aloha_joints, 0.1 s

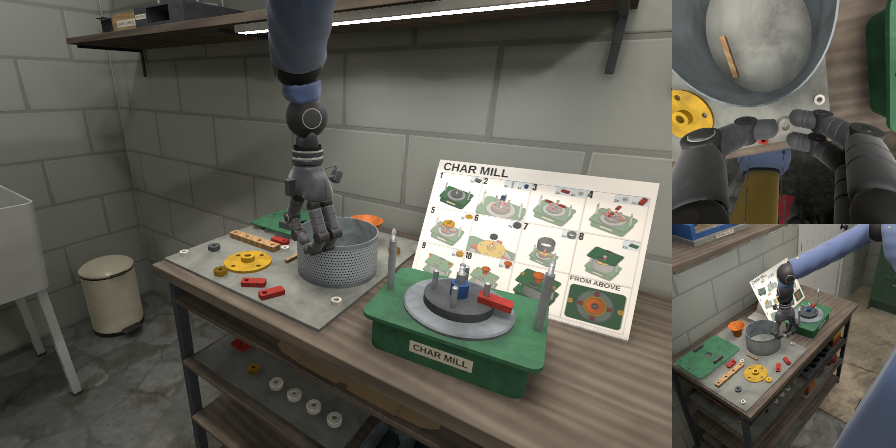R joints 109 32 -124 103 -63 9 -109, 774 -184 115, 1 0 -100, -3 -100 0, 10, tips 0 -18 158, 15 15 160, -15 14 160. Torso joints 734. Base. Camera 351 -758 433, 61 71 -35, 76 -65 1
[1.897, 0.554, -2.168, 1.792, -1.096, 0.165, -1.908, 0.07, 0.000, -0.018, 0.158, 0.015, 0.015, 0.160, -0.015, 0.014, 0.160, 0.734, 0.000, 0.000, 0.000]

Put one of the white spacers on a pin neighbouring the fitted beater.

[1.948, 0.607, -2.175, 1.782, -1.133, 0.212, -1.976, 0.00, 0.000, -0.014, 0.156, 0.015, 0.010, 0.158, -0.015, 0.010, 0.158, 0.734, 0.000, 0.000, 0.000]
